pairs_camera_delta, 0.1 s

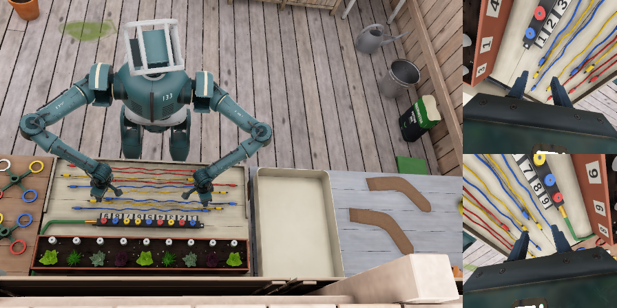R -560 176 1640, -28 49 82, -29 77 -56, 46. L -126 203 1700, -4 52 85, -36 -81 47, 46. Base. Camera 1775, 16 -45 -88

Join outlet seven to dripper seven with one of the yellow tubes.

R: position x=-11 y=+4 z=+28 rotation rx=+3.1 ry=-8.1 rz=+0.7 | L: position x=+11 y=+8 z=+30 rotation rx=+2.0 ry=+8.9 rz=+0.3
